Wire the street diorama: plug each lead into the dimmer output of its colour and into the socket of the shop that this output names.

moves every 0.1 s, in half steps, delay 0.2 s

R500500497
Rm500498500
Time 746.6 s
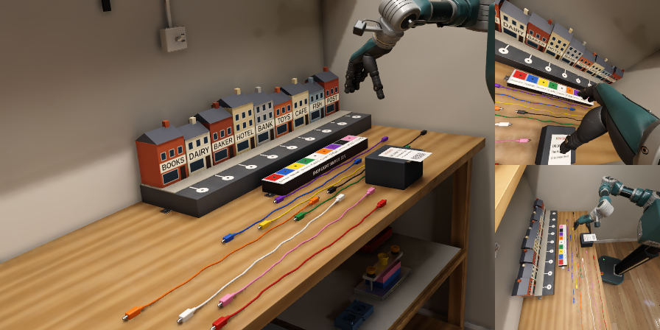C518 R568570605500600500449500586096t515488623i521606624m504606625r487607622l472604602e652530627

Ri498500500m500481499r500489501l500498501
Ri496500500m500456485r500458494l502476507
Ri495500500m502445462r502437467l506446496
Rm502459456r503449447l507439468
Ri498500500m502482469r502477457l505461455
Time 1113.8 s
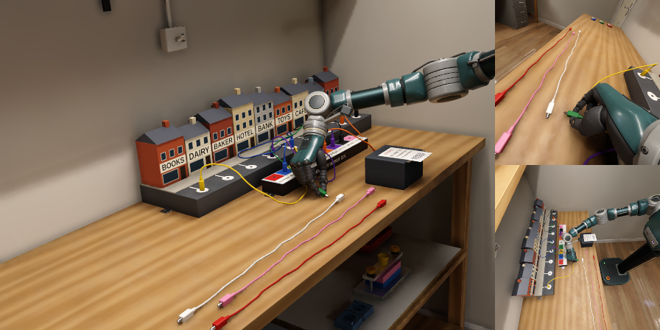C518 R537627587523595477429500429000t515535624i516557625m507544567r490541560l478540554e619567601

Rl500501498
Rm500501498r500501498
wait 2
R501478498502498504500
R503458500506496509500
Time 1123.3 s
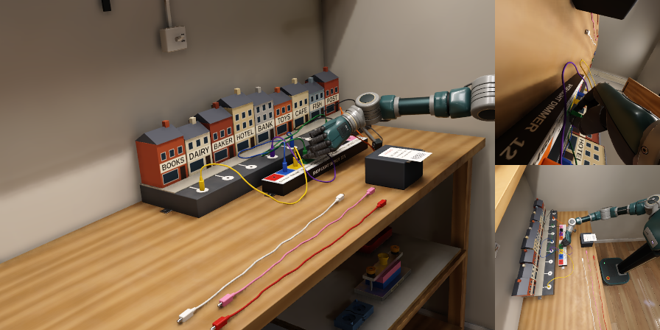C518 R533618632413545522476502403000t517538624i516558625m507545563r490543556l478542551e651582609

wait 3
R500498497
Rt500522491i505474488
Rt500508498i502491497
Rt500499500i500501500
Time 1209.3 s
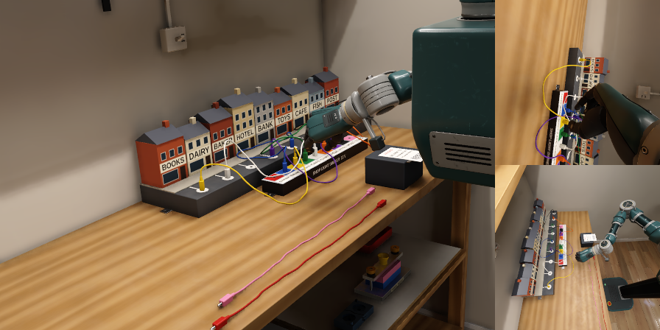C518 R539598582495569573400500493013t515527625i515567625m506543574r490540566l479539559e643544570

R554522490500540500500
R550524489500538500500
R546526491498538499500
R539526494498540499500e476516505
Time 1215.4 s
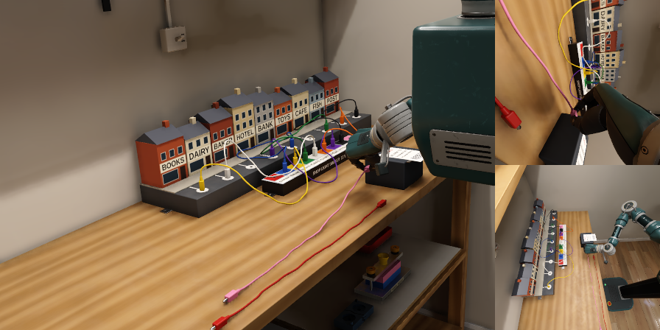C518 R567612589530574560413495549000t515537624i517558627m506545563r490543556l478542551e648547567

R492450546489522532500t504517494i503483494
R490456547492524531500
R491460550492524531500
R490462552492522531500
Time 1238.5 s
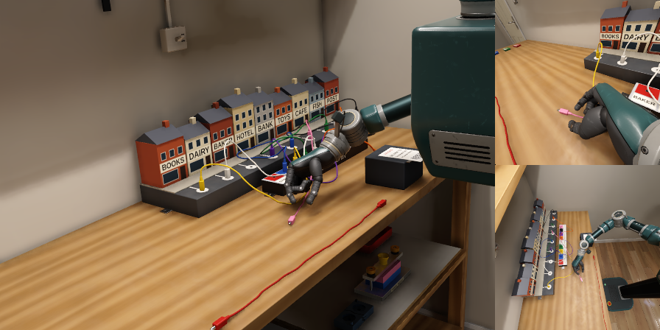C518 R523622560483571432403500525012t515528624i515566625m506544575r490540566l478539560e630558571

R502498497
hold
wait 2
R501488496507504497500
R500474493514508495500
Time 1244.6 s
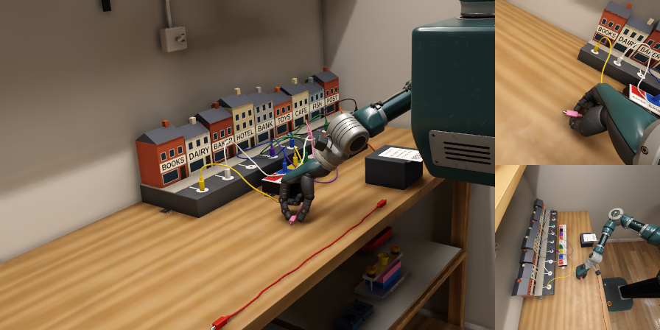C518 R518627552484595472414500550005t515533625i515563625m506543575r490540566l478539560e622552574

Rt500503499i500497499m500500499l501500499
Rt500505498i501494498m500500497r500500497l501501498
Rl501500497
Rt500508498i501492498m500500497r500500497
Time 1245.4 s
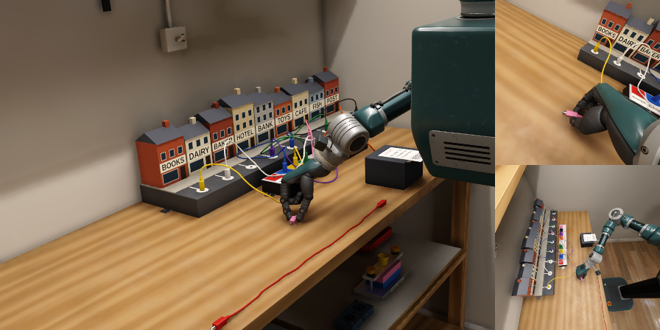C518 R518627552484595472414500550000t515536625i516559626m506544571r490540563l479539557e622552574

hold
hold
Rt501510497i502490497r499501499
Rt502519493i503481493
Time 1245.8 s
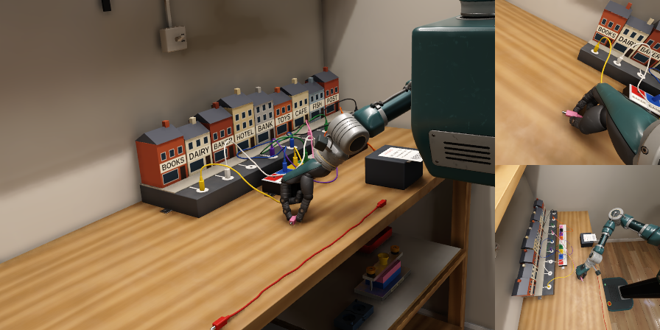C518 R518627552484595472414500550000t515536625i516559626m507544567r490541560l479540554e622552574

Rt503529487i505472487m500500499l500501499
Rt504531485i506470485m500501498r500501498
Rm500500497l500501498
Rm500500497r500501498
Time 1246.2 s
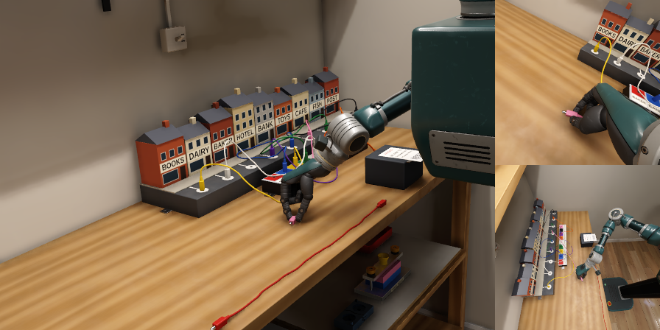C518 R518627552484595472414500550000t515538624i516558625m507544566r490541559l478541553e622552574

Rm500500498r500501498
Ri506470485m500501499
hold
hold
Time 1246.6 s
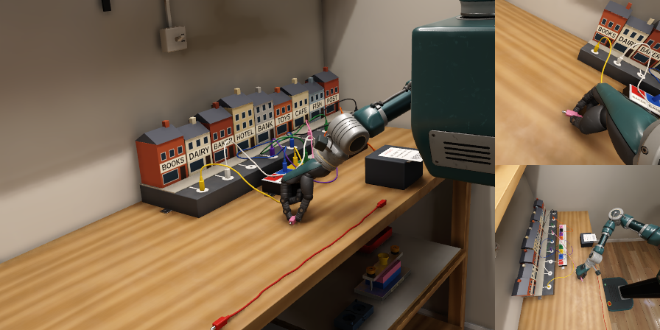C518 R518627552484595472414500550000t515538624i516559625m507544563r490542556l478542551e622552574

R505476496
R512450494
R527424490
R542412486
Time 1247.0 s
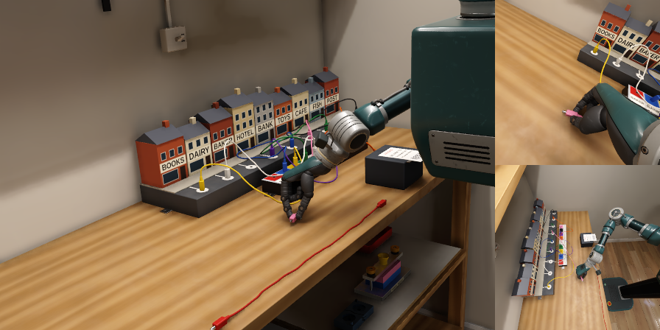C518 R519624552484595472414500550000t515538624i516559625m507545563r490543556l478541551e623552574

R552404493
R556404504
R559408518
R559412531501500498500
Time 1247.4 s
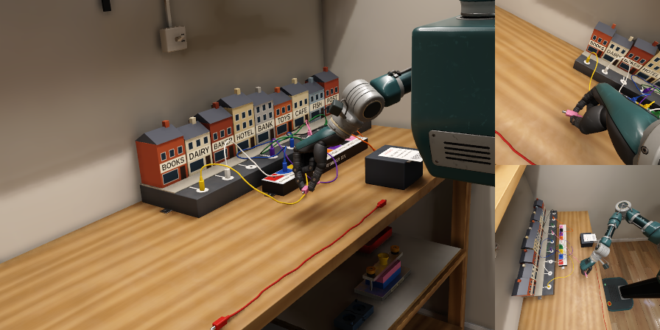C518 R528606551484595473414500551000t515538624i516559625m507545563r490543556l478541551e633543573

R558420542504498498500
R557426554506498495500
R556434563513498492500
R554440572519496491500
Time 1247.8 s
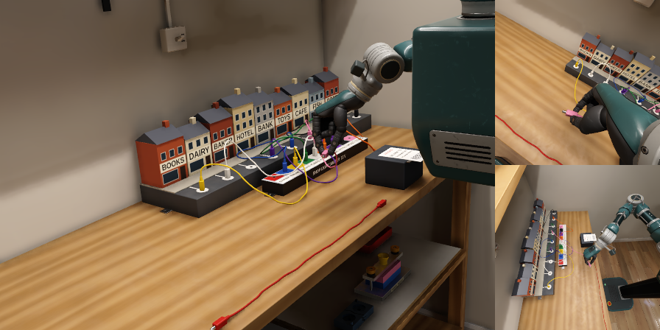C518 R540589558485595474414500550000t515538624i516559625m507545563r490543556l478541551e650536568

R552448578523494489500
R552456582524494488500
R549464585524496488500
R546470590523496489500
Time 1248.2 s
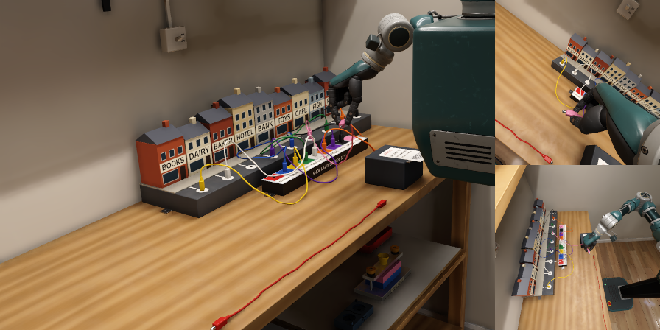C518 R552577574492599487412499548000t515538624i516559625m507545563r490543556l478541551e660533562

R543476593523496489500
R541482597521496488500
R540488598523496489500
R537494599523494489500
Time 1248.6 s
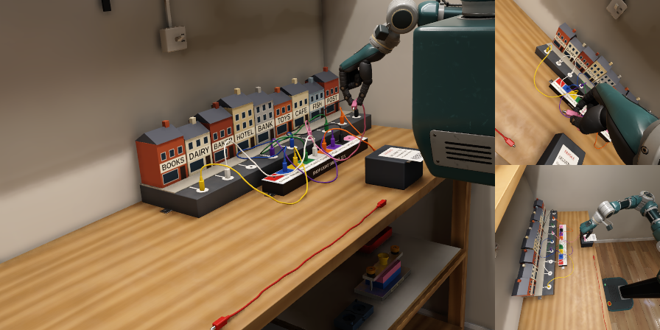C518 R562571594500600502411499545000t515538624i516559625m507545563r490543556l478541551e663532559

R533500601523494489500
R529506600523496489500
R526514600523496489500
R523518601524496488500
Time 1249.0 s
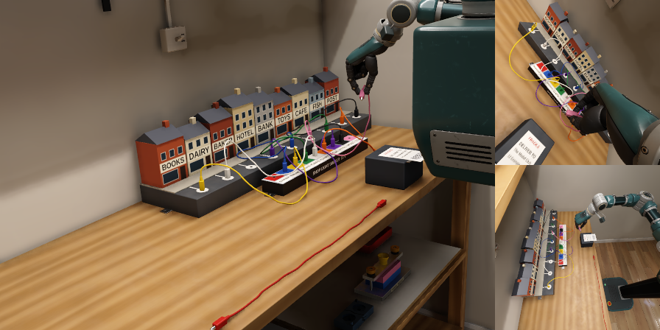C518 R570570616507598517409500542000t515538624i516559625m507545563r490543556l478541551e662532560

R519526600525496489500
R516534598524496490500
R510544596524496490500
R503550594525496489500
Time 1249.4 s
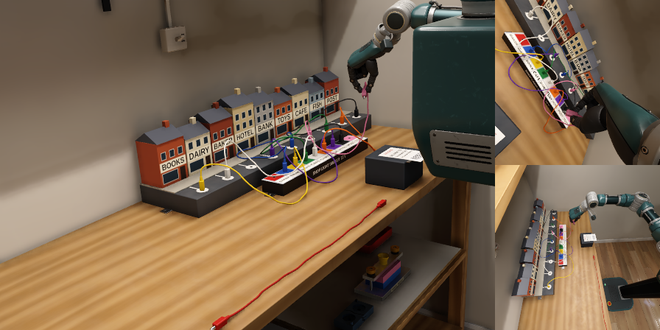C518 R575575638515593533408501539000t515538624i516559625m507545563r490543556l478541551e657533564

R497560586525494489500
R492566583523494489500e442504529
R486574577523496489500e434504526
R478576571524496490500
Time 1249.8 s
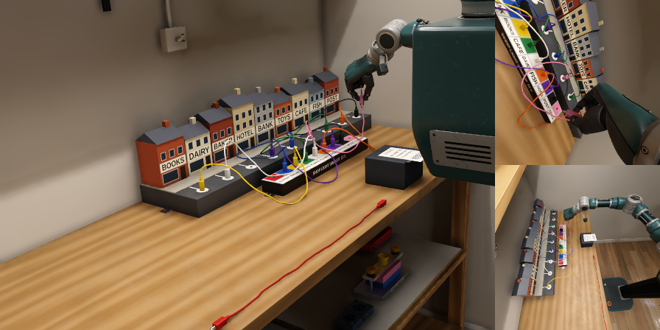C518 R577586659521585548407503536000t515538624i516559625m507545563r490543556l478541551e648536569

R474586556524496490500
R472582546521496491500
R475568531517496493500
R480548520512496497500
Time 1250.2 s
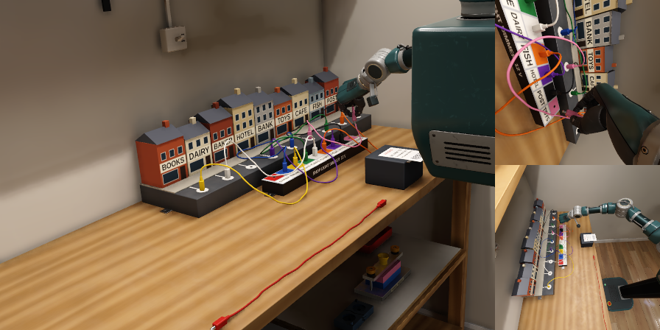C518 R573603674526575561406505534000t515538624i516559625m507545563r490543556l478541551e633539574

R490524507508498499500
R497506498503500500500
hold
hold
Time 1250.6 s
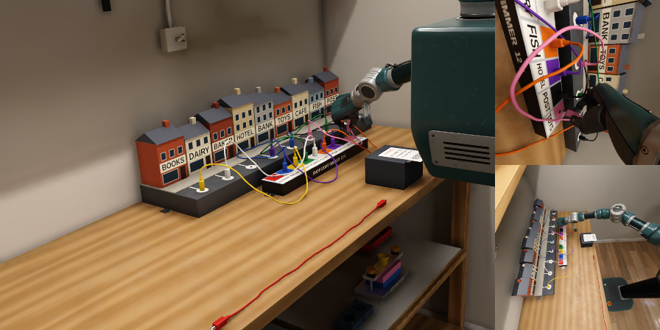C518 R570611679527569567406505532000t515538624i516559625m507545563r490543556l478541551e623546575

hold
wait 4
R500496490
hold
hold
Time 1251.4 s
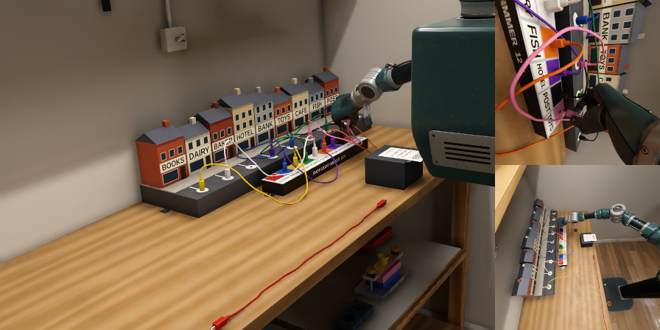C518 R570611679527570567406505532000t515538624i516559625m507545563r490543556l478541551e623546575

hold
R503498492507502500500
R503500490514500501500
R501504488517500500500
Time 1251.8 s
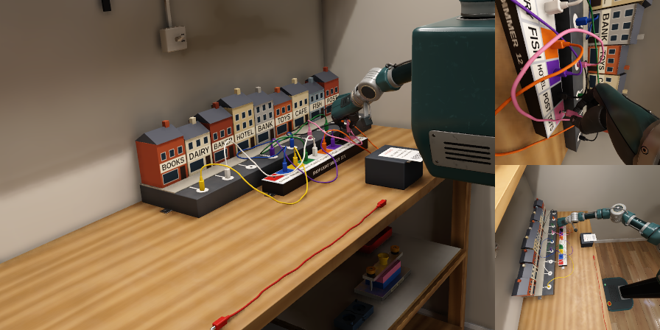C518 R570611678527570567406505532000t515538624i516559625m507545563r490543556l478541551e624545575

R501506491514500501500
R503510492
R504512495
R505512496
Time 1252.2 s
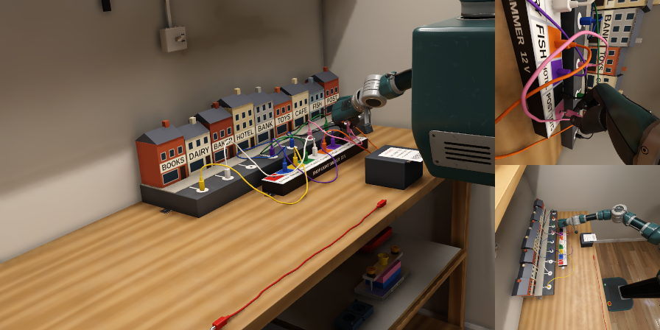C518 R570612678527563573406502533000t515538624i516559625m507545563r490543556l478541551e627548574

R505512496
R506508495
hold
R505504496
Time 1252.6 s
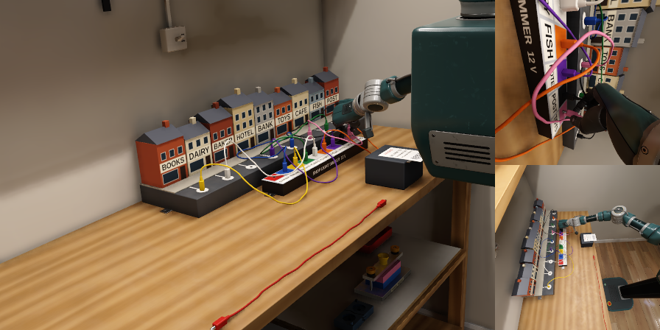C518 R570614678527562574406501533000t515538624i516559625m507545563r490543556l478541551e627550574

hold
R505504496501498498500
hold
R504504495501500498500
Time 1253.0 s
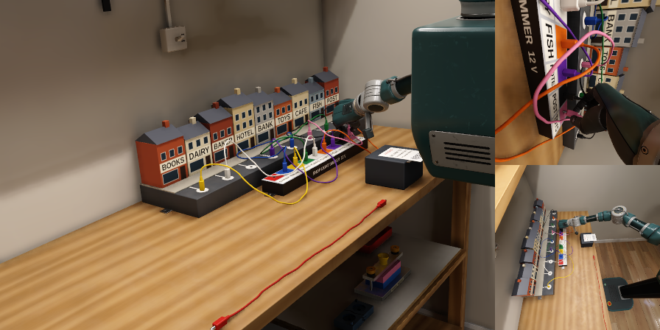C518 R570614678527562574406501533000t515538624i516559625m507545563r490543556l478541551e627550574

hold
hold
R505506496
R507508497
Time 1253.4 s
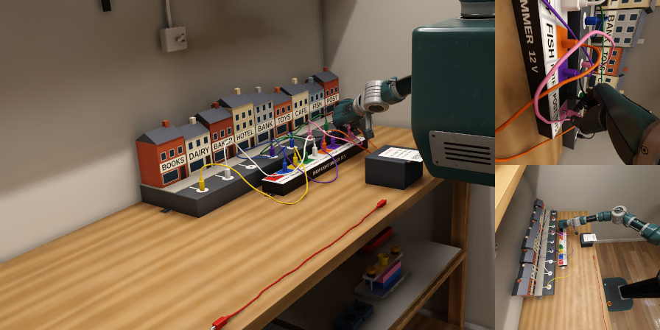C518 R571614678526562574406501533000t515538624i516559625m507545563r490543556l478541551e627550574

R508512496500500497500
R508512496
R508512496
hold
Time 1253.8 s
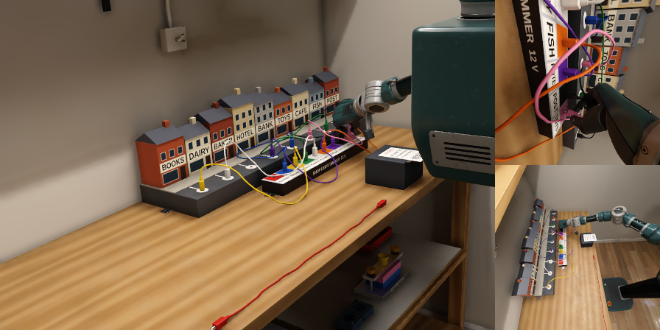C518 R571614678526562574406501533000t515539624i516559626m507545563r490543556l478541551e627550574

hold
hold
R506512495t505532484i507466483
R504514495498502499500i507466482
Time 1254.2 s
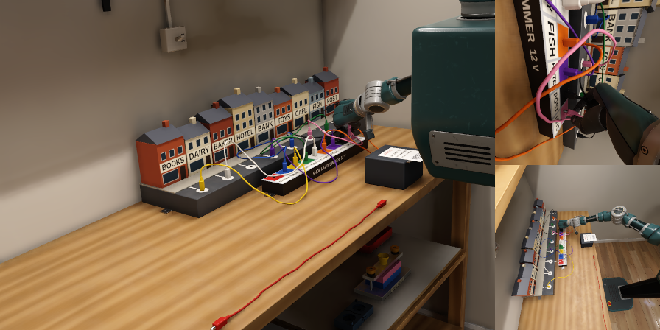C518 R571614678526562574406501533000t514539624i516559626m507545563r490543556l478541551e627550574

R501516496497516498500t506533483
R500516497500530497500i507465481
R498512496500538497500e460520501
R498508496501536498500
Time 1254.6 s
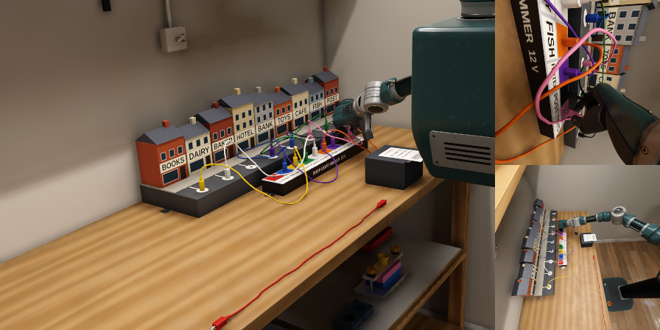C518 R571615678529563572407501537000t512540623i516560626m507545563r490543556l478541551e625551574

R502504497501508498500
R506504495501478498500
R512500494501464498500
R509500494500462500500
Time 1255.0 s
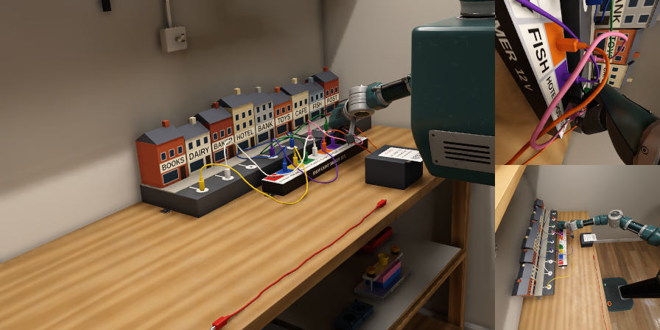C518 R571617678543563565416502554000t504541622i517557625m507545563r490543556l478541551e620554574

R508500496500474500500
Rt519523490i503482490
Rt510512494i501495498
hold
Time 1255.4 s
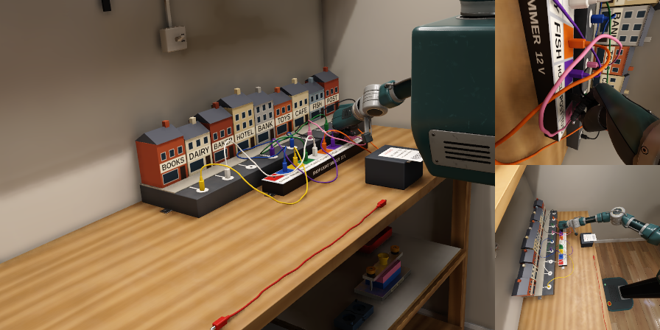C518 R570617678527563573406502534000t509558615i520534614m507547563r490543556l478541551e625551574

Rt509512494i501494496
R507498493t508507497i500498499m500498500l500500499
R497496493t507500501i499504503
R493492493t506496503i498508505
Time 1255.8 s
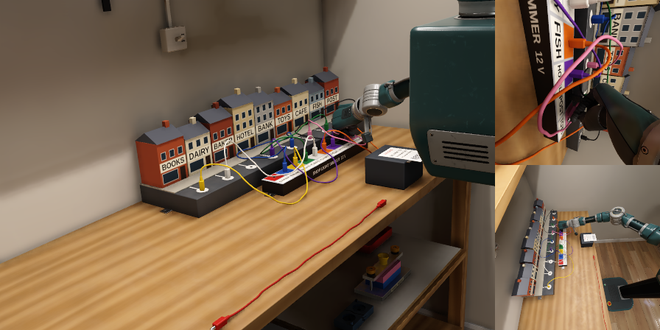C518 R570617678527563573406502534000t510558616i520535615m506547563r490543556l478541551e625551574

R493488493t506493504i498511506
R496484495t504494503i498511505l500500501
R497478498t504488504i497516506m500500502r500499502l501499502
R498474496t505479505i496524507m500497505r500498506l501498504
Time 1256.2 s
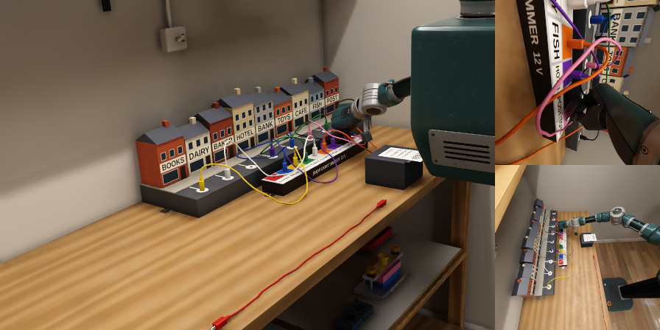C518 R570616678528563573406502534000t509555618i520537617m506546564r490543556l478541550e625551574

R500472493t506475506i496526507m500499507r500498509l501498505
R504472491
R510474490t505488502m500500502
R514476491m500500502r500500502l500500502
